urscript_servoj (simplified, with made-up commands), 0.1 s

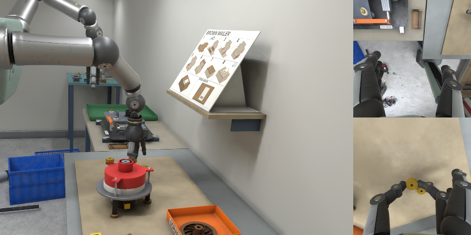R joints 94 -5 -122 69 -61 14 100, 560 45 64, 2 -1 -100, 39 92 0, 20, tips 0 -21 144, 23 87 141, 0 17 146, -23 86 142. L joints -8 132 7 126 -60 30 -129, 398 393 312, 0 0 -100, 0 -100 0, 126, tips 0 76 145, 23 -74 147, 0 -74 147, -23 -74 147. Torso joints 825. Base. Camera 372 -1280 572, 25 94 -23, 97 -24 8
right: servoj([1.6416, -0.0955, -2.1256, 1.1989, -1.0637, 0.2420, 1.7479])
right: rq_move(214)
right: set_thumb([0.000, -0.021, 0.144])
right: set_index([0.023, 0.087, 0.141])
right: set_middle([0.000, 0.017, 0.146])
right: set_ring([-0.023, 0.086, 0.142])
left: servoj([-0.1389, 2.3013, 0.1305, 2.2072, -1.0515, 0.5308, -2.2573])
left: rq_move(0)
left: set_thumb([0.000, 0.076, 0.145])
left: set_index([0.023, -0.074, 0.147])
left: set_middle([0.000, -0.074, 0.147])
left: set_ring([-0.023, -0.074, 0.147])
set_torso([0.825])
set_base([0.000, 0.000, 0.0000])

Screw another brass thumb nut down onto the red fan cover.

right: servoj([1.7416, 0.0225, -2.1560, 1.3576, -1.0332, 0.2732, 1.5581])
right: rq_move(243)
right: set_thumb([0.000, -0.006, 0.139])
right: set_index([0.023, 0.083, 0.143])
right: set_middle([0.000, -0.004, 0.137])
right: set_ring([-0.023, 0.085, 0.141])
left: servoj([-0.1408, 2.3002, 0.1301, 2.2089, -1.0502, 0.5272, -2.2559])
set_torso([0.826])
set_base([0.000, 0.000, 0.0002])
